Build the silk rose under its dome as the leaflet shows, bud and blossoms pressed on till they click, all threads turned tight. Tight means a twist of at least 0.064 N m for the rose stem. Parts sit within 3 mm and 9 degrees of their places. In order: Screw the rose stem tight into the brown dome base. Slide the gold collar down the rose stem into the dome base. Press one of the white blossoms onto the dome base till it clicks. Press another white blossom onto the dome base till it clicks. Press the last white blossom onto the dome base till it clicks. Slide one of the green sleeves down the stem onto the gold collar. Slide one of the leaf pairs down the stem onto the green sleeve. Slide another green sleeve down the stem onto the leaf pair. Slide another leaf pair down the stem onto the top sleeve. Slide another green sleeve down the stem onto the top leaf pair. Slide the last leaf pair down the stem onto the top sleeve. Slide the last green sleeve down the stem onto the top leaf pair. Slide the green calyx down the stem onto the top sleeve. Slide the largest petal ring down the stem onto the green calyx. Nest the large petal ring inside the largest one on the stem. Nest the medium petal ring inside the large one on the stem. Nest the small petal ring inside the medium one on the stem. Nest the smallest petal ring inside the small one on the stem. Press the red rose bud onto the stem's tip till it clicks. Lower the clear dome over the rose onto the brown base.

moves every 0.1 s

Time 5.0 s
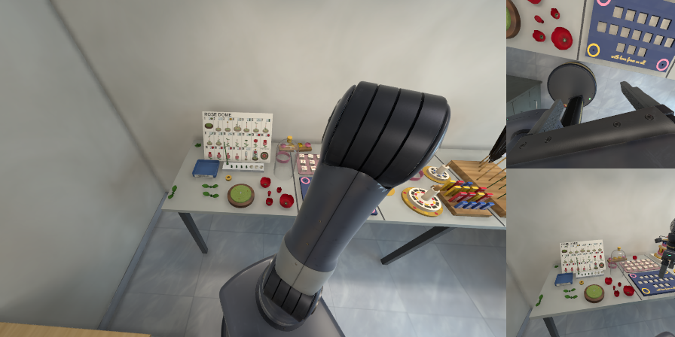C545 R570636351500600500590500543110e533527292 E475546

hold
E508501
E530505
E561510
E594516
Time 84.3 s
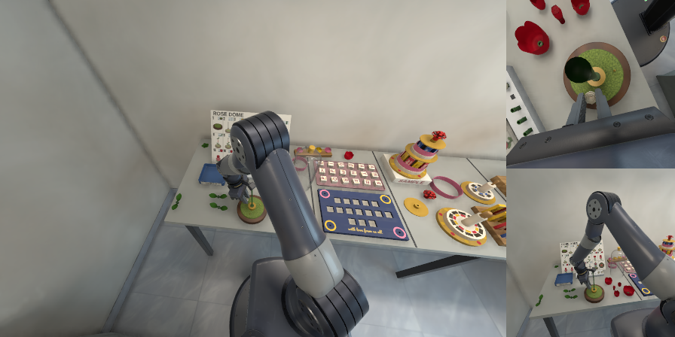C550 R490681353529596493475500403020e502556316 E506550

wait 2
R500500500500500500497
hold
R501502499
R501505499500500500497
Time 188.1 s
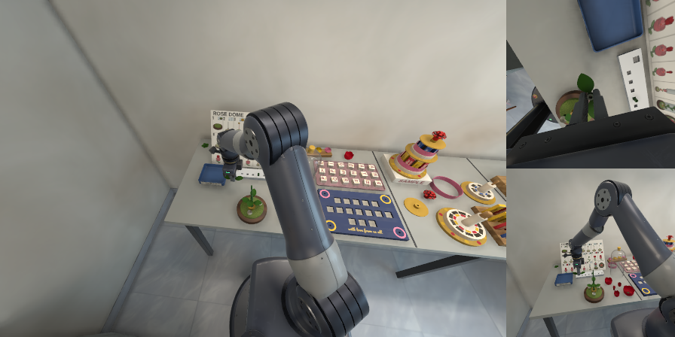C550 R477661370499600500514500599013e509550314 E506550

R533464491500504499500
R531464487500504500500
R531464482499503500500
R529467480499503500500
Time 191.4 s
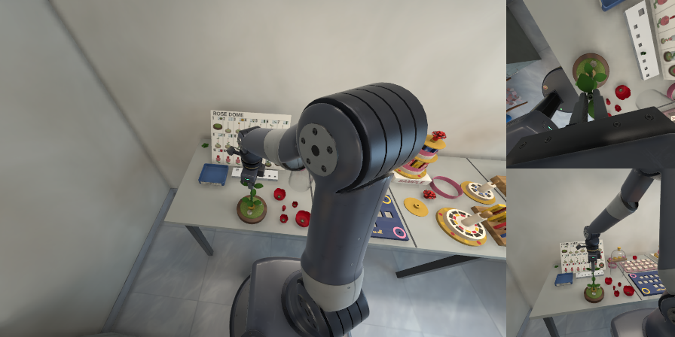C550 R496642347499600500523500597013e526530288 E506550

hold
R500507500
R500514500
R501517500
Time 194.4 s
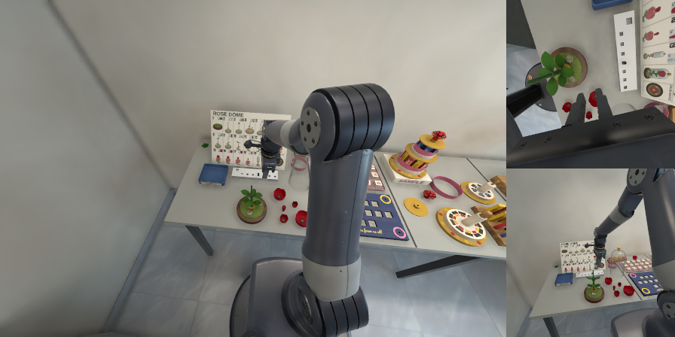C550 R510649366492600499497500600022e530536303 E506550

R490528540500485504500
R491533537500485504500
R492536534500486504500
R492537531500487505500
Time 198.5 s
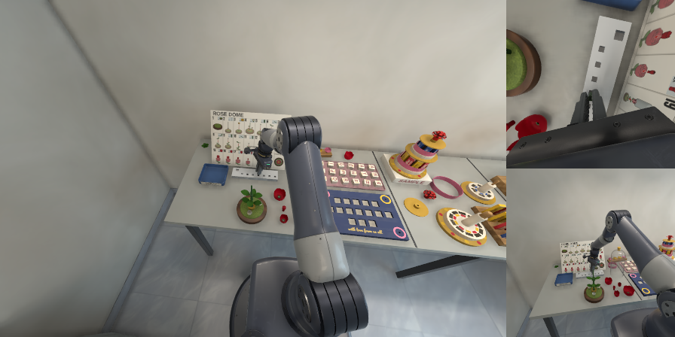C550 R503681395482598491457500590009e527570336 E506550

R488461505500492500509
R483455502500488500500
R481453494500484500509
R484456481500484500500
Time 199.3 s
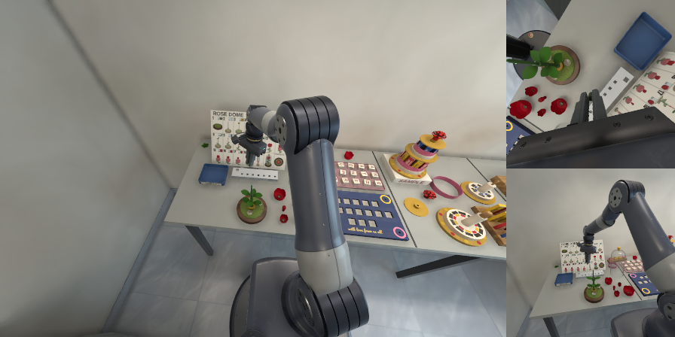C550 R493647378487598485423500564010e523548318 E506550

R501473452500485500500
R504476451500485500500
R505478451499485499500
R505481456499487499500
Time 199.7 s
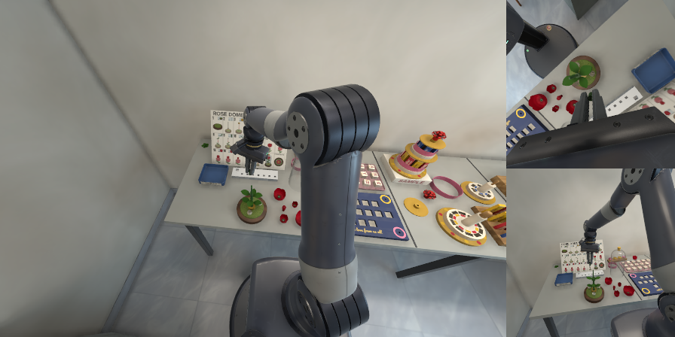C550 R494636357491598483411500545010e525536301 E506550

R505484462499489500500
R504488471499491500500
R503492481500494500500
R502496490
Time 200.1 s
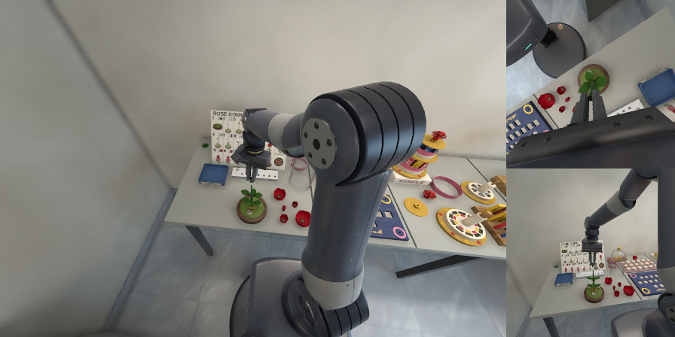C550 R496632346493598482406500534010e528530290 E506550

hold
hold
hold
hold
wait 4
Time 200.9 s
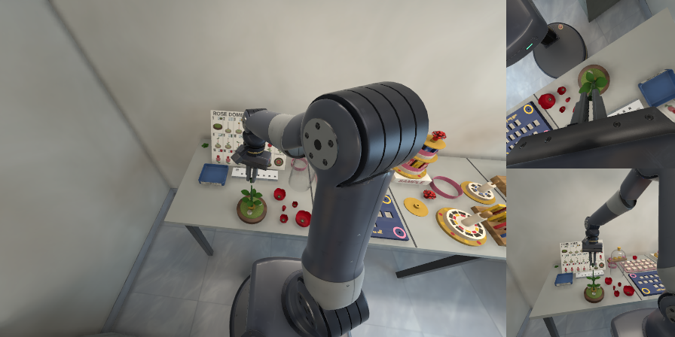C550 R496632346493598481406500535010e528530290 E506550

R501504501499500500500
R502509502498500500500
R501510501
R501508500
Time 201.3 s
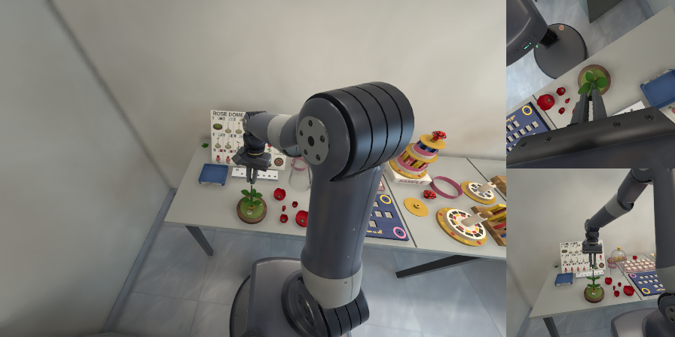C550 R496635347493598480406501535010e527531293 E506550

R501507499
R501506499
R500506500
R500506500
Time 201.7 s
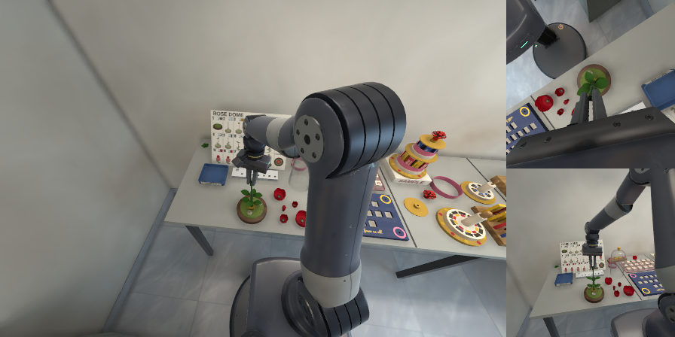C550 R496638347494598480406501535010e526532294 E506550

R501504499
hold
hold
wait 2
R501510500
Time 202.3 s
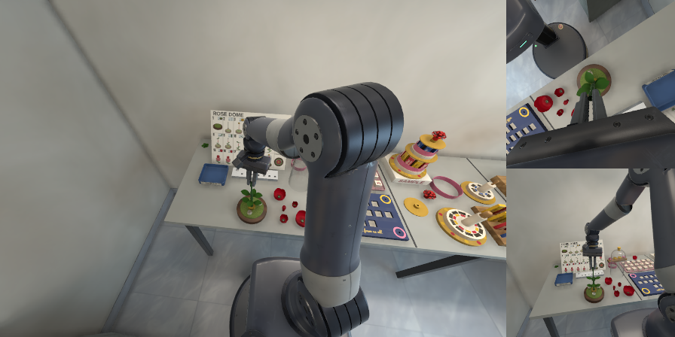C550 R496639347493598480406501535010e526532295 E506550

R501521500
R500527500
R500527500
R500522499
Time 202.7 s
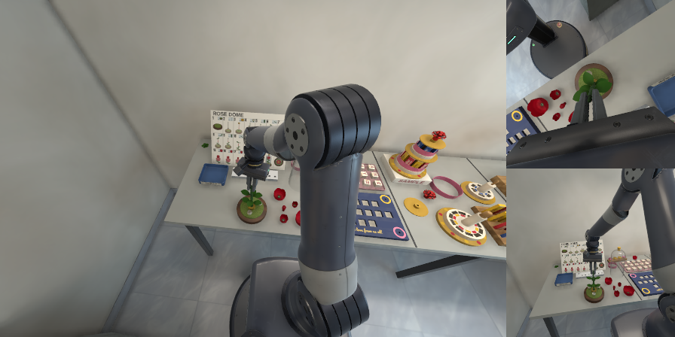C550 R496650347494598479406501534010e524536300 E506550

R500514499
R500507499
hold
hold
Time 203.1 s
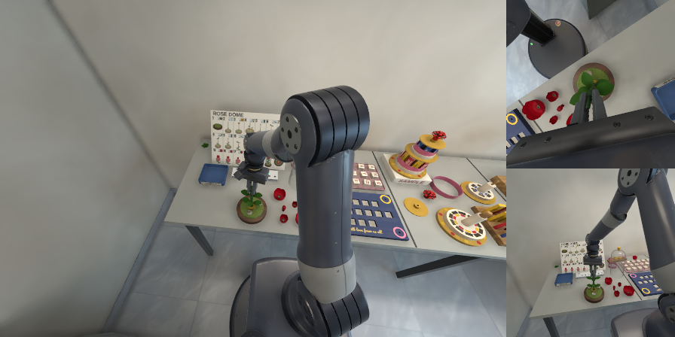C550 R496654347494598480406501535010e523537302 E506550

hold
R500499500500500500512
hold
R501500499
hold
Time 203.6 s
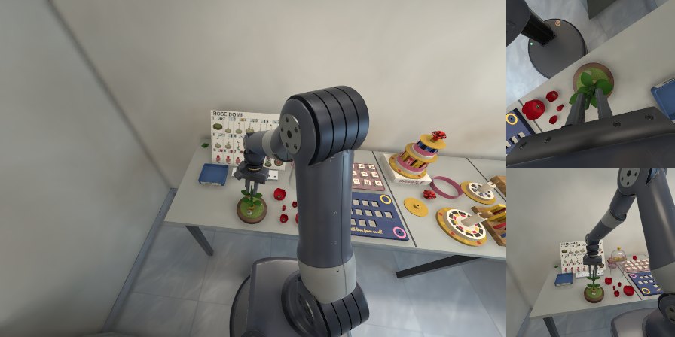C550 R496654347494598480406501535022e523537302 E506550

hold
hold
R501488500
R502477503
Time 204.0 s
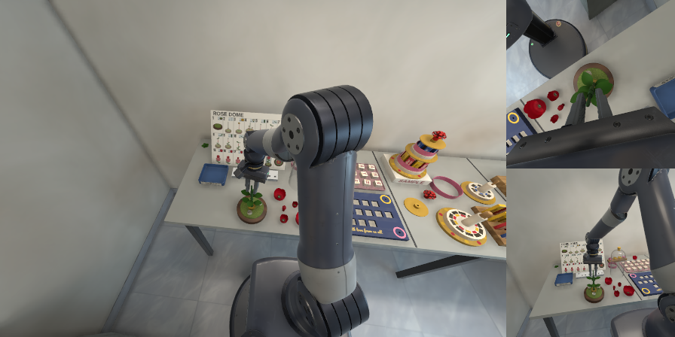C550 R496651347494598480406501535022e523536301 E506550

R505474512500501500500
R507477520500503500497
R504487520500509501500
R499498517500515501500
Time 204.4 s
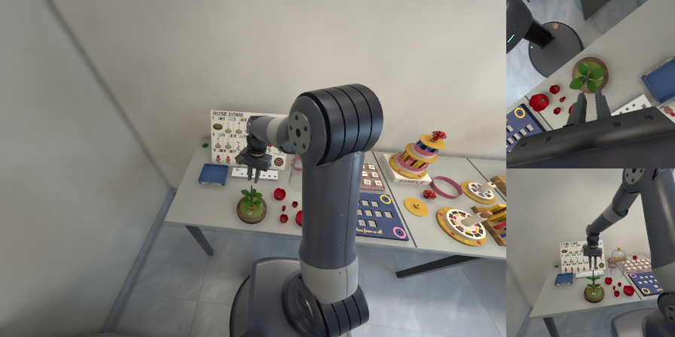C550 R497643354492598480409501541019e526536301 E506550

R496505513500518500500
R494508511500518500500
R494508509500518501500
R494508510500518501500
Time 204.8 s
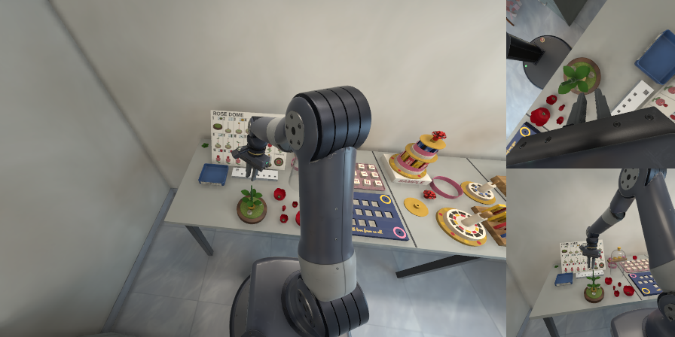C550 R495647360485597483425500566019e525538305 E506550

R494508510500518501500
R494509510500518501500
R494508509500518501500
R494507509500518501500
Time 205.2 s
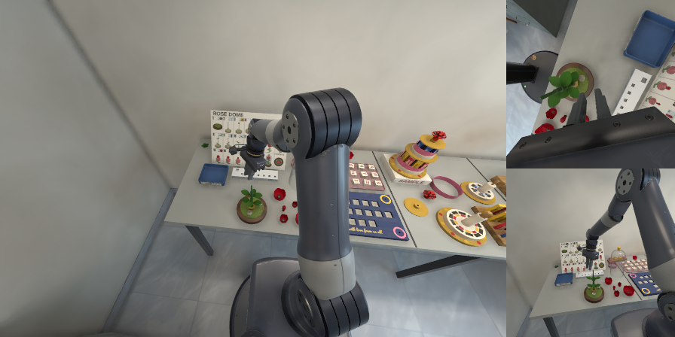C550 R491651365480597487446500584019e524540308 E506550

R494508510500518501500
R495508510500518500500
R495508510500518500500
R494508510500518501500
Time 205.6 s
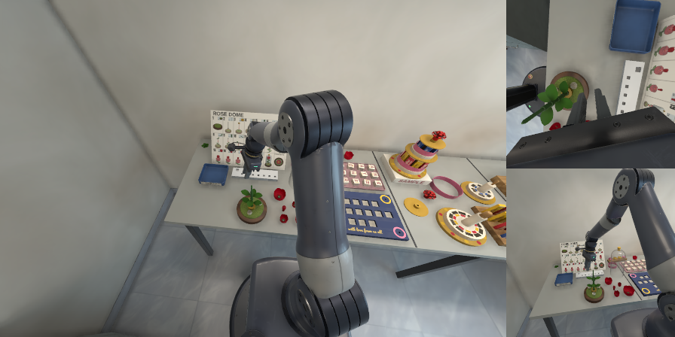C550 R489655369477597493472500596019e523543311 E506550

R494508510500518501500
R495507510500518501500
R495508510500518501500
R495508510500518500500
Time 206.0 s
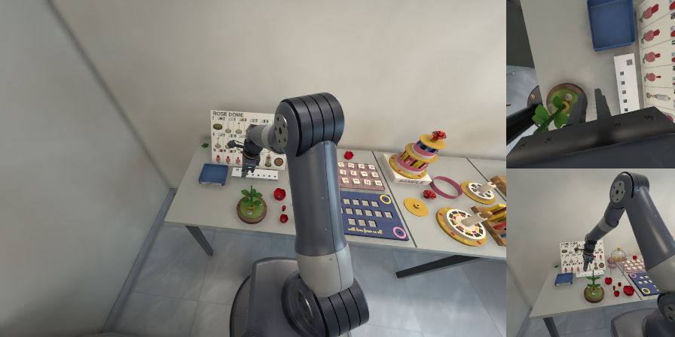C550 R486659374475597499499501600019e522545314 E506550

R495507510500518500500
R495507510501518501500
R496508510501518501500
R496508510500518501500
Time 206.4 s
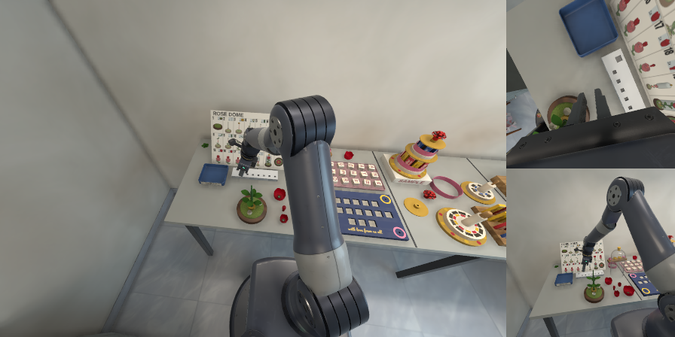C550 R483662379475597507527500596019e520547316 E506550

R495508511500518501500
R495508510500518500500
R496507510501518500500
R496507509501517501500
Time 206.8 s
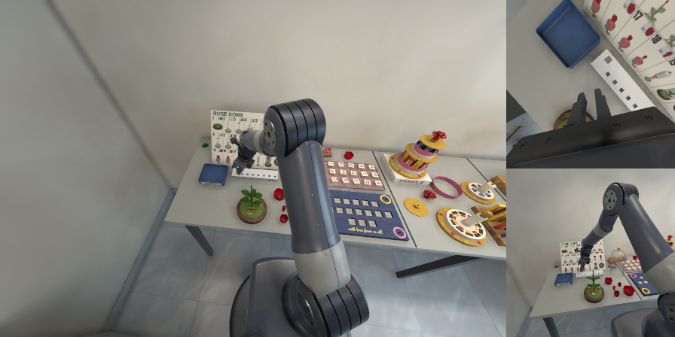C550 R481666384477596514552500585019e518550318 E506550

R497506507500514501500
R498504506500510500500
R500502503500506500500
R500500500
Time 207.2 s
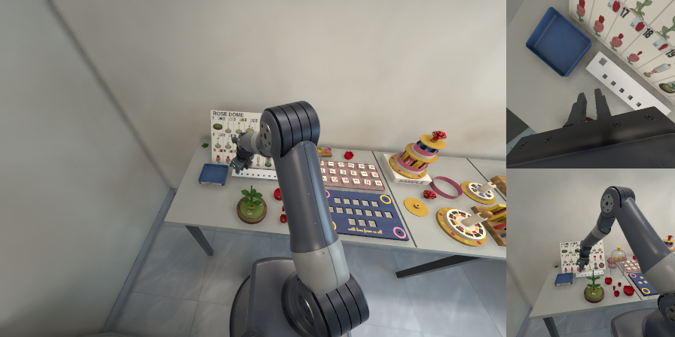C550 R480668386479596516563501578019e516552320 E506550

hold
hold
R501496499
R501490499e500490499
R501482499e500482500
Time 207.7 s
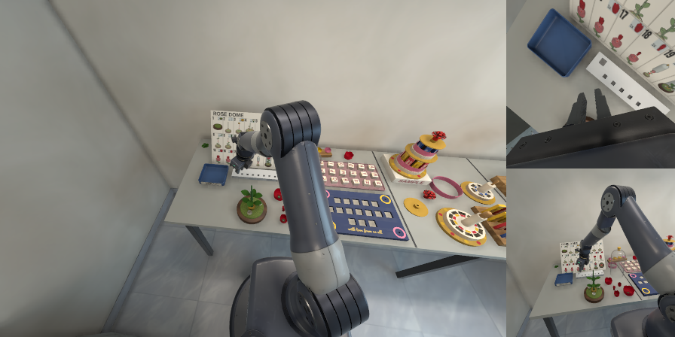C550 R480667386479596516563501578019e516552319 E506550

R501477499e500478500
R501478499e500479500
R501482499e499481501
R501490499
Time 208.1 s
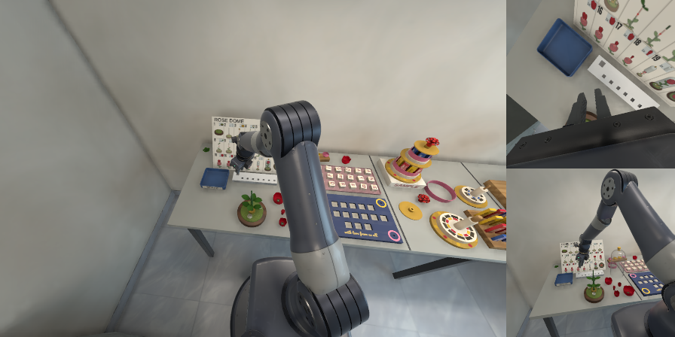C550 R480668386479596516563501578019e516552319 E506550

hold
hold
hold
hold
hold
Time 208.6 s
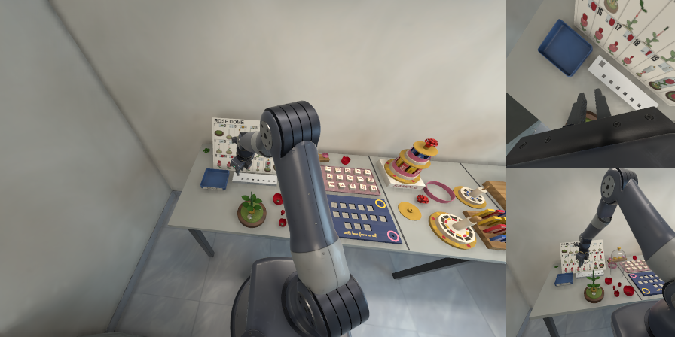C550 R480668386479596516563501578019e516552319 E506550

B502504500
B506512500
B512523500
B517534500
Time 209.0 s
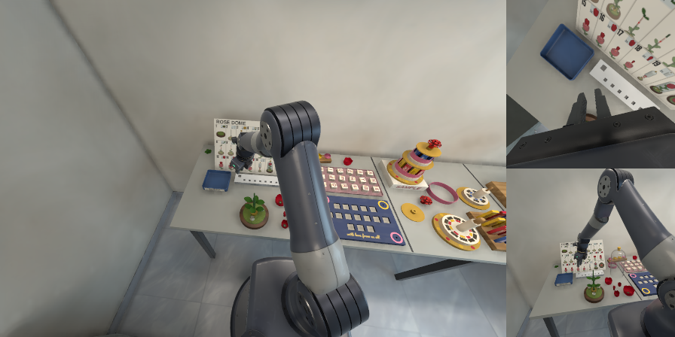C550 R480667386479596516563501578019e515552320 E506550

B522543500
B525550499
B527554499
B528556500
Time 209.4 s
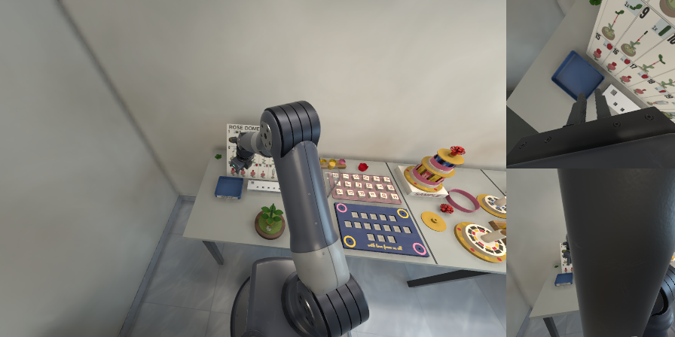C550 R480668386479596516563501578019e516552320 E506550

B528555500
B527553500
B524548500
B521543500
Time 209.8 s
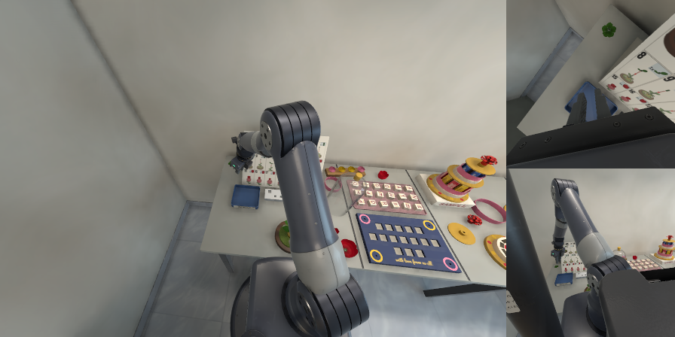C550 R480668386479596516563501578019e516552319 E506550

B517533500
B512523500
B507512500
hold
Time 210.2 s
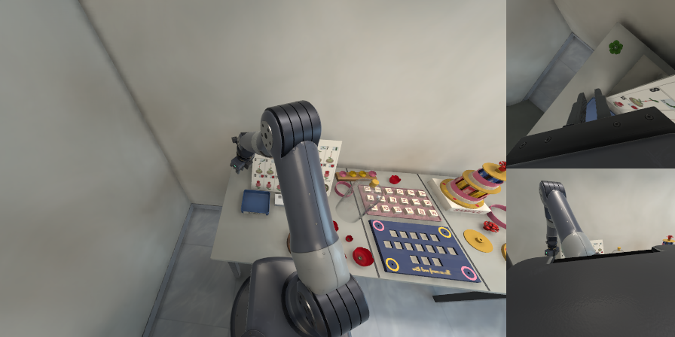C550 R480668386479596516563501578019e517552319 E506550

hold
hold
hold
R493505507500506500500
